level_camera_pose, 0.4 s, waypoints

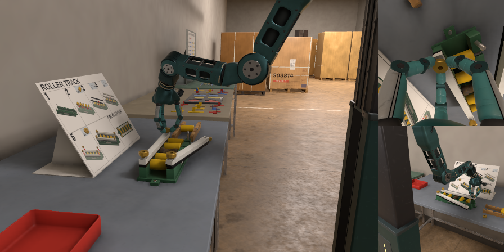R -80 270 1091, 1 100 -1, 44 -2 -90, 21, tips 0 -20 151, 16 9 151, -16 9 151. Base. Camera 349, 0 23 97, 100 0 0
R480568523501600499544498410021t500500500i500500500m500500500 B500500500

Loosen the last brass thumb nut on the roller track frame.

R480567523500600500577500437006t500513494i483489490m516490491
